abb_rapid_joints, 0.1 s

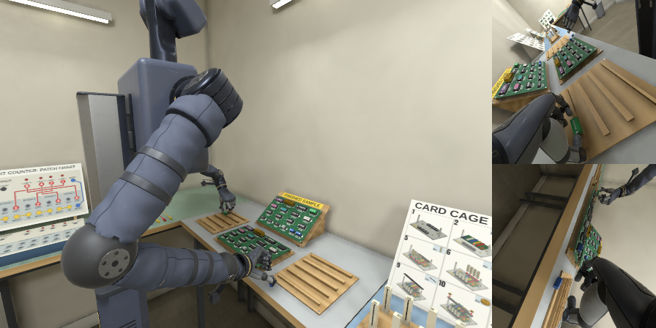R joints -47 11 -10 108 27 7 -96, 286 -206 35, 74 -43 -51, 50 87 0, 17, tips 17 24 106, 17 69 108, 7 44 74, -10 40 66, -22 39 59. L joints 38 51 -68 61 115 -59 -104, 454 344 16, 0 0 -100, -1 100 0, 23, tips 17 -20 107, 17 -73 107, 7 -43 74, -10 -40 66, -21 -39 60. Torso joints 860. Base. Camera -169 -650 506, 60 78 -18, 79 -61 0
T_ROB_R: MoveAbsJ [-47.3,10.5,-9.9,108.2,27.4,6.6,-96.3], vmax, fine, tool0;
T_ROB_R: g_MoveTo 17.0;
T_ROB_R: Set_thumb [17.2,24.5,106.1];
T_ROB_R: Set_index [17.3,69.4,107.5];
T_ROB_R: Set_middle [6.6,43.5,73.8];
T_ROB_R: Set_ring [-10.0,40.2,65.8];
T_ROB_R: Set_little [-21.5,39.4,59.3];
T_ROB_L: MoveAbsJ [37.6,51.2,-67.9,61.2,115.1,-58.8,-104.3], vmax, fine, tool0;
T_ROB_L: g_MoveTo 23.4;
T_ROB_L: Set_thumb [16.8,-19.8,106.6];
T_ROB_L: Set_index [16.7,-73.1,107.4];
T_ROB_L: Set_middle [6.7,-43.3,74.2];
T_ROB_L: Set_ring [-9.5,-40.0,66.3];
T_ROB_L: Set_little [-21.3,-39.3,59.7];
Set_torso [860.3];
Set_base [0.0,0.0,0.0];

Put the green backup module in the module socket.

T_ROB_R: MoveAbsJ [-46.4,8.9,-3.9,117.5,29.7,-19.8,-86.7], vmax, fine, tool0;
T_ROB_R: g_MoveTo 17.4;
T_ROB_R: Set_thumb [17.2,24.4,106.1];
T_ROB_R: Set_index [17.5,70.1,108.3];
T_ROB_R: Set_middle [6.6,43.5,73.9];
T_ROB_R: Set_ring [-10.2,40.3,65.6];
T_ROB_R: Set_little [-21.3,39.6,59.0];
T_ROB_L: MoveAbsJ [37.4,50.6,-67.9,60.2,115.2,-58.7,-104.8], vmax, fine, tool0;
T_ROB_L: g_MoveTo 17.4;
T_ROB_L: Set_thumb [16.8,-23.4,106.6];
T_ROB_L: Set_index [16.7,-68.7,107.4];
T_ROB_L: Set_middle [6.7,-43.3,74.3];
T_ROB_L: Set_ring [-9.5,-40.0,66.4];
T_ROB_L: Set_little [-21.2,-39.3,59.8];
Set_torso [861.5];
